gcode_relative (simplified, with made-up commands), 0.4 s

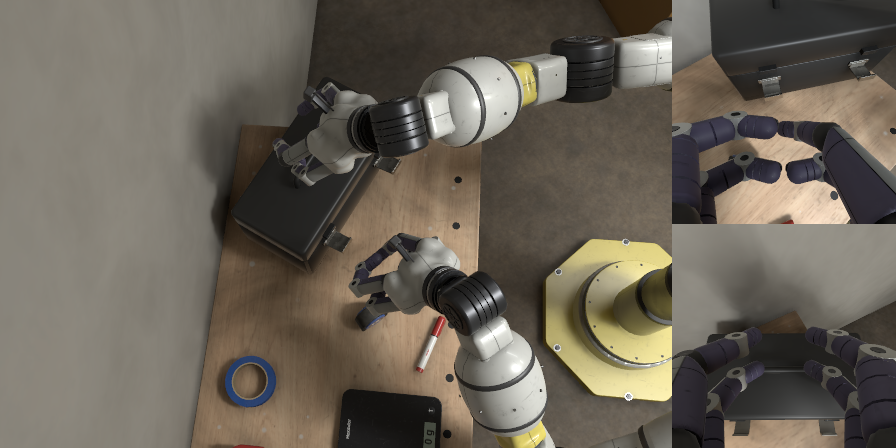R 1033 13 291, 62 -23 -75, -35 -94 0, 65, tips 29 -45 235, 29 45 235, -29 45 235, -29 -46 234. L 837 205 150, 53 -36 -77, -57 -82 0, 0, tips 1 1 233, 29 -20 181, -29 -16 177, -29 16 177. Camera 766 571 1492, 13 -30 -95, -98 -19 -7

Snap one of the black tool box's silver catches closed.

T1 G91 G1 X14.9 Y-6.1 Z-20.0 A0.0 B0.0 C0.0 S65.4
T2 G91 G1 X13.2 Y-5.0 Z-13.0
T2 M100 (thumb) 0.3 2.3 3.5
T2 M100 (index) 0.0 2.2 -7.5
T2 M100 (middle) 0.0 -1.8 -5.4
T2 M100 (ring) 0.0 1.9 -5.5
